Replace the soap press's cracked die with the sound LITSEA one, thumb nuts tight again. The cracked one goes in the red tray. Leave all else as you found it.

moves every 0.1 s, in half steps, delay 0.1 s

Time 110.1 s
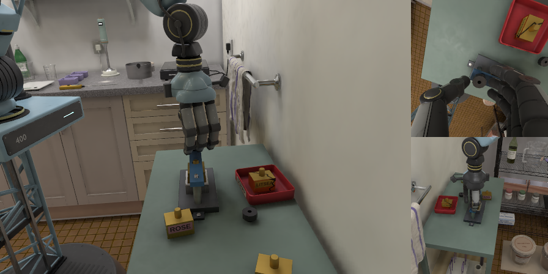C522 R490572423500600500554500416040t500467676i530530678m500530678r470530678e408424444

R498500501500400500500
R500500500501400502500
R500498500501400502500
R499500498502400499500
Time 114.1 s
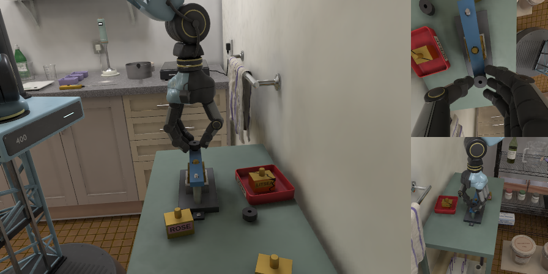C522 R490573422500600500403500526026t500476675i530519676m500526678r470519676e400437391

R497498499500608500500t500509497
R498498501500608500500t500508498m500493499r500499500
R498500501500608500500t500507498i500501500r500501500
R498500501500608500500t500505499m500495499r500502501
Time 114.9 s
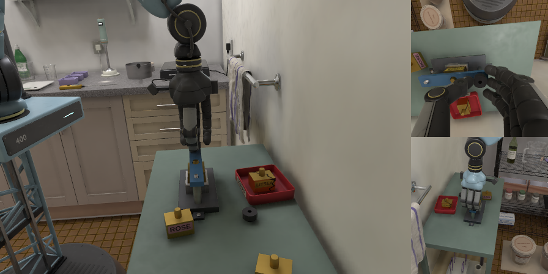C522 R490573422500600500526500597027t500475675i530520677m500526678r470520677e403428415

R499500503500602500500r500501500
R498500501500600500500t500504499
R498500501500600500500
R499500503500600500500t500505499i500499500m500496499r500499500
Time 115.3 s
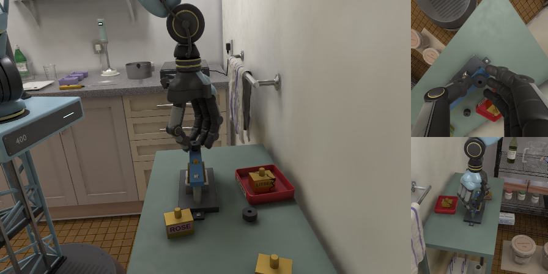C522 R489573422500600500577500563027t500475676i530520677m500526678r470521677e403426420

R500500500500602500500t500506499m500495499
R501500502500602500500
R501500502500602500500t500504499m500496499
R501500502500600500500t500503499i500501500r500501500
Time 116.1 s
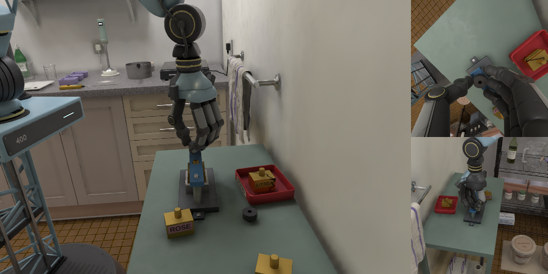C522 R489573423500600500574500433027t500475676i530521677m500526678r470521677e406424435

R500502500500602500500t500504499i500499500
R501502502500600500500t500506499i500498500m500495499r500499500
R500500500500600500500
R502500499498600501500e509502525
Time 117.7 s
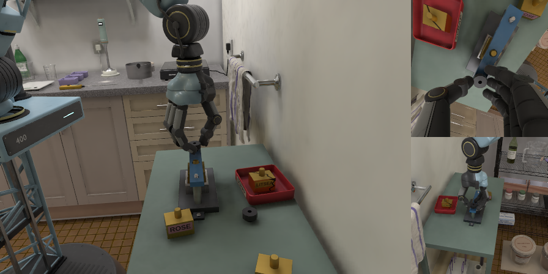C522 R490573423500600500410500457027t500475676i530519677m500526678r470519677e410425453

Rt500501500m500499500r500501500
Rt500500499m500501500
R497498499t500499500
R497498499500496500500i500501500m500501500r500501500
R499496498500488500500t500499500i500502500m500502500r500502500
R500496500500472500500t500497500i500504500m500504500r500504500
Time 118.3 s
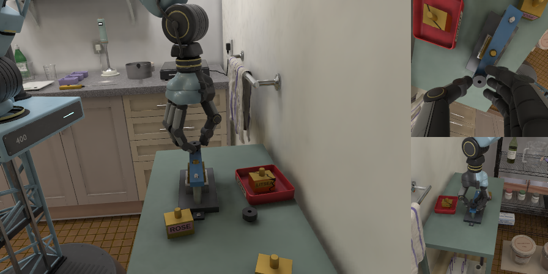C522 R490573423500600500411500455030t500473676i530520677m500527678r470520677e410425453

R500496500500444500500t500494500i500509501m500506500r500508501
R500498500500418500500i500509501m500504500r500508501
R500498500500404500500m500501500
R500500500500400500500
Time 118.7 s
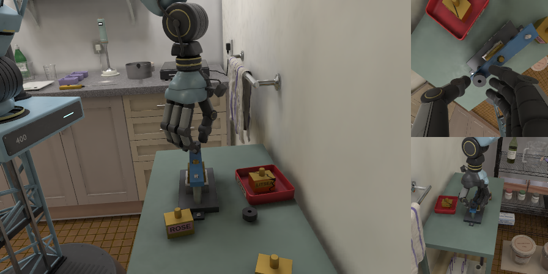C522 R490572423500600500438500422041t500468676i530528678m500532678r470528678e409425450

R500500500500400500500r500502500
R499500498502400499500
R500500500502400499500
R499498498500400500500
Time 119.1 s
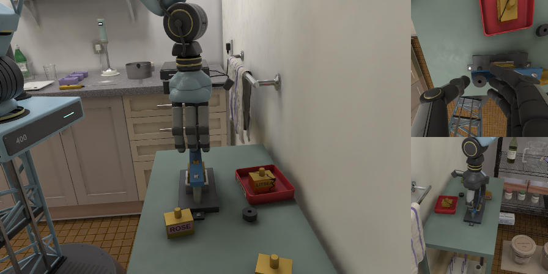C522 R490572423500600500503500400041t500467676i530530678m500531678r470530678e407424444

R500500500500400500500
R500500500500400500500
R499500498500400500500
R500498500500400500500e493502462
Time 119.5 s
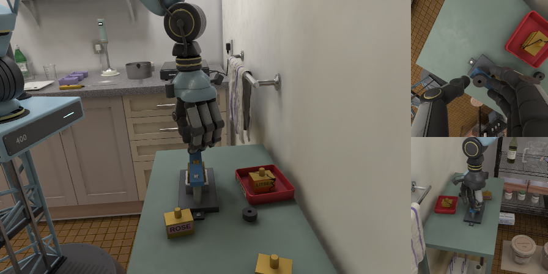C522 R490572422500600500567500426041t500467676i530530678m500531678r470530678e406424438

R500500500501400502500
R500500500501400502500
R500500500502400499500
R500500500502400499500
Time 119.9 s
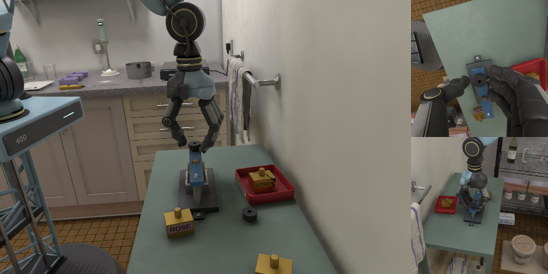C522 R490572423500600500600500496041t500467676i530530678m500531678r470530678e405425429

R499500498500400500500
R500500500500400500500
R500500500500402500500
R499498498500402500500
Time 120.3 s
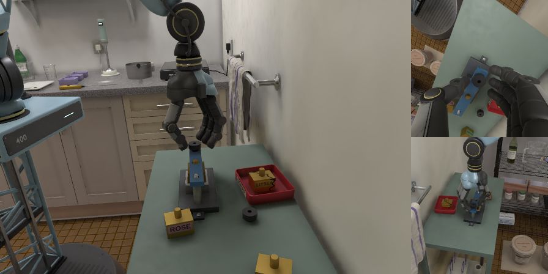C522 R490572423500600500579500561041t500467676i530530678m500531678r470530678e403426422

R500500500500400500500
R500500500500400500500
R500500500500400500500
R500500500500398500500e494514449
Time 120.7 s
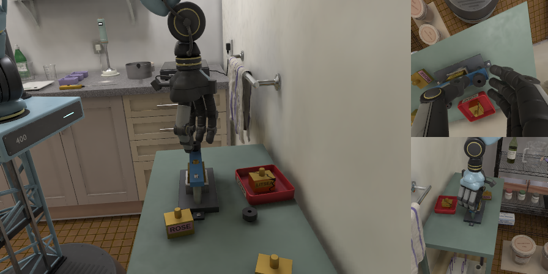C522 R490572422500600500529500596041t500467676i530530678m500531678r470530678e403427417

R500500500501396502500
R499500498501396502500
R502500499502396499500
R498500501502396499500
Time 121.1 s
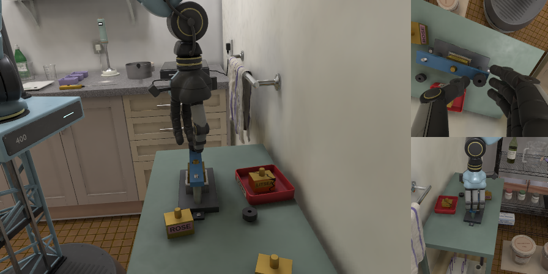C522 R490572422500600500458500591041t500467676i530530678m500531678r470530678e401430407

R499500498500396500500
R500500500500396500500
R501500502500396500500
R500502500502412499500
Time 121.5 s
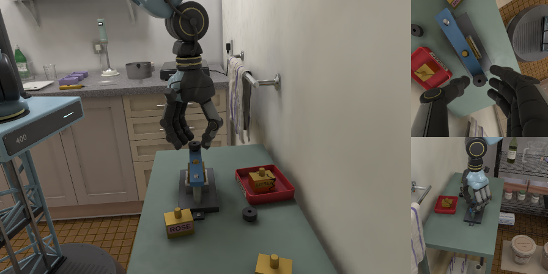C522 R490572422500600500408500539041t500467676i530530678m500531678r470530678e400434397

R500504500500442500500
R500502500500470500500
R501502502500488500500
R500500500
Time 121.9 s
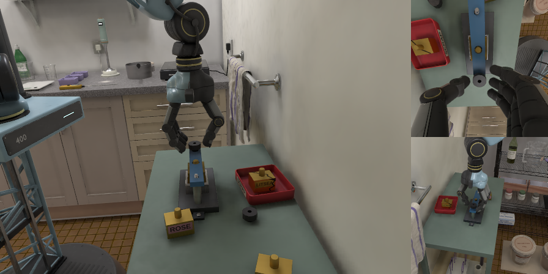C522 R490572422500600500400500502041t500467676i530530678m500531678r470530678e400438390

hold
hold
R500500500t500502500i500498500m500498500r500498500
R502500499t500506500i500494500m500494500r500495500
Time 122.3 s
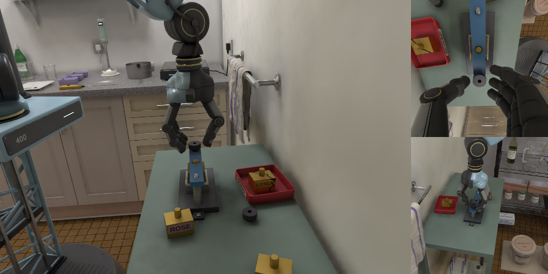C522 R490572422500600500400500503041t500467676i530530678m500531678r470530678e400438390

R503500501500502500500t500509500i500491500m500491500r500491500
R503500501t500511500i500489500m500489500r500489500
Rt500506500i500495500m500498500r500495500
R502500499t500501500i500494500m500500499r500495500
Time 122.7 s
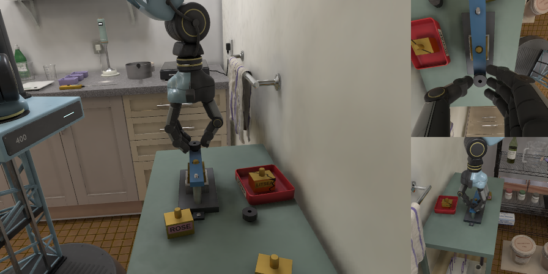C522 R490572422500600500400500503027t500475677i530520678m500526679r470520678e400438390

Rt500506498i500498499m500494498r500498499
R500500500500502500500t500517493i500492497m500487496r500492497
R500500500t500526488i500489495m500481494r500488495
R500500500500504500500t500527487i500489495m500480493r500488495
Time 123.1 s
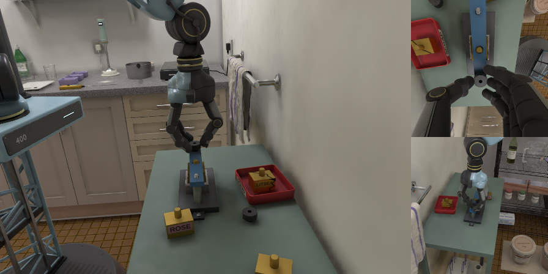C522 R490572422500600500400500504025t500477676i530515677m500526679r470516676e400438390

R497500499500514500500t500526488i500492497m500479493r500492497
R497500499500530500500t500524489m500477493
R494500499500560500500t500523490i500499500r500499500
R494500499500586500500t500521491m500477493r500501501
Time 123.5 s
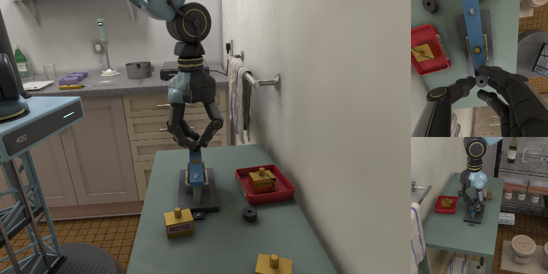C522 R491572422500600500402500518024t500480674i530505673m500528679r470506673e401437391

R494500499500602500500t500520491i500501501m500478493
R494500499498606501500t500519492i500502501r500502501
R494500502498606501500m500479494
R494500502500606500500t500518493i500502501
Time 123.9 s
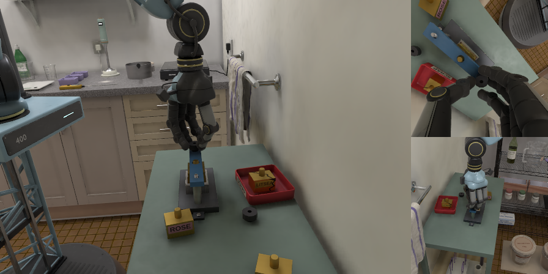C522 R490572421500600500436500577024t500480675i530506673m500528679r470507674e401432401

R494500502500606500500
R495500503500606500500
R496500505500606500500
R496500505500606500500
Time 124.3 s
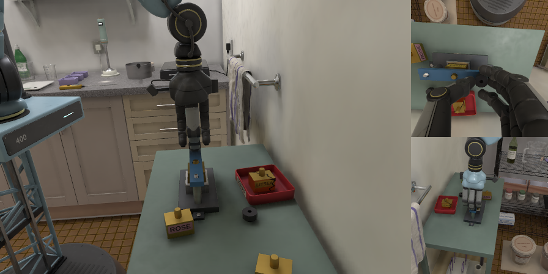C522 R490572421500600500504500600024t500479675i530508674m500527679r470508674e402428411

R498500504500604500500
R499500506498602501500t500517493m500480494r500501501e506492536
R499500506498602501500
R499502506500602500500
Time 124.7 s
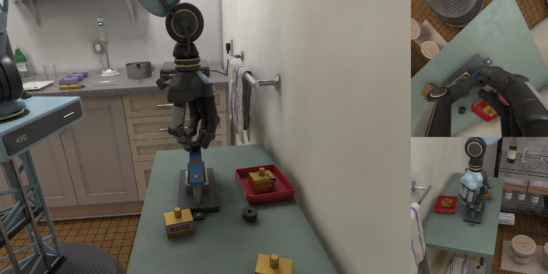C522 R489572422500600500569500573024t500479675i530508674m500527679r470508674e403426420

R499500506500602500500t500516493r500501500
R500500504500600500500
R502502503500600500500
R502500503500600500500
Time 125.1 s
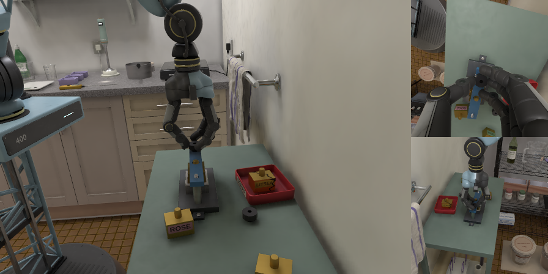C522 R489572422500600500600500502024t500479675i530508674m500527679r470509675e404424428

R502500503500602500500
R504502502500602500500
R504500502500602500500
R504500502500600500500
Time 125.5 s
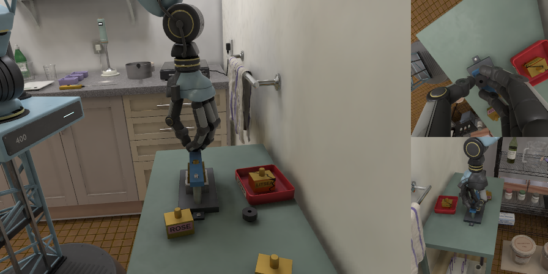C522 R489572423500600500578500437024t500479675i530508674m500527679r470509675e406424435

R504502502500600500500
R504502500498602501500
R504502500498602501500
R503502498500602500500
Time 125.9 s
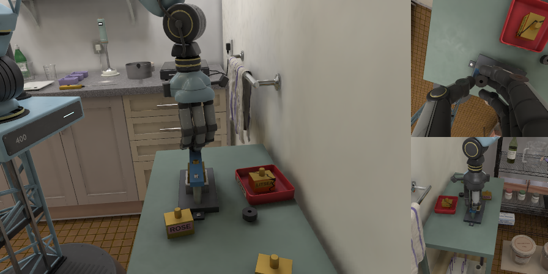C522 R489572423500600500519500402024t500479675i530508674m500527679r470509675e407424442

R503500498500602500500
R502502496500602500500e509504525
R502502496498602501500
R501502497500596500500
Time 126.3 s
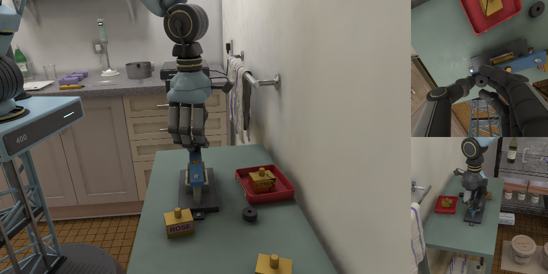C522 R490572423500600500459500409024t500479675i530508674m500527679r470509675e408424446

R501502497500588500500
R500502496500576500500
R498502497498566501500
R498502497498560501500
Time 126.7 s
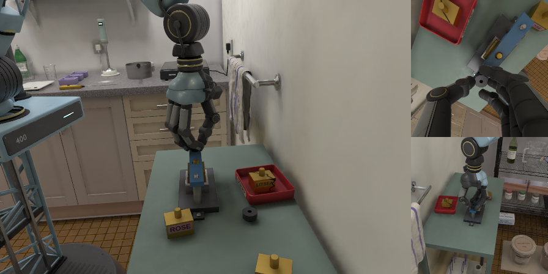C522 R490573423500600501416500446024t500479675i530508674m500527679r470509675e410425452

R498502497500558500500
R498502497500546500500
R496502498500530500500
R497502499500516500500
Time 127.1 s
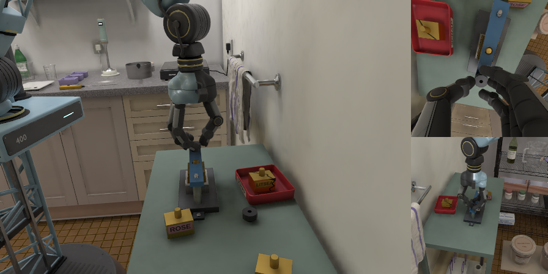C522 R490572423500600500402500480025t500479675i530508674m500527679r470509675e411426456

hold
hold
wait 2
R496502498500506500500t500517494m500479493r500499500
R496502498500514500500
